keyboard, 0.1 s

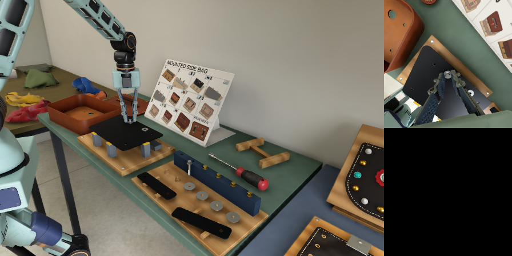R -237 379 935, 0 100 0, 97 0 23, 20. Base. Camera 477, 1 41 91, 100 -2 0

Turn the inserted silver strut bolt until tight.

> q12
